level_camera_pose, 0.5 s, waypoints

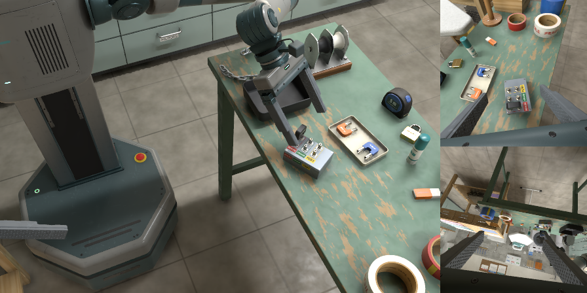R -232 618 238, 86 46 21, -28 10 95, 128. L 199 784 657, 48 79 -37, -61 0 -79, 114. Camera 905, 0 80 60, 100 0 0
R442654310586546521472510595128 L550696414548579463439500421114

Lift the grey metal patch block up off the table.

R442654309586546521472510595128 L550698414548579463439500421114
